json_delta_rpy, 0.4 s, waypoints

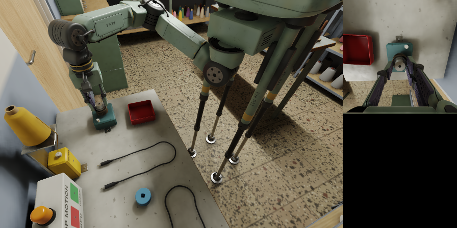R 669 -199 97, 0 0 -100, 94 -33 0, 33. Base. Camera 751 318 530, -43 -51 -74, -77 64 1

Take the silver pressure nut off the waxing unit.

{"arm": {"position": {"x": 0.2, "y": 0.0, "z": 0.1}, "rotation": {"roll": -0.1, "pitch": 0.0, "yaw": 0.1}, "grip": 0.10}, "base": {"forward": 0.1, "left": 0.0, "turn_left": 0.0}}
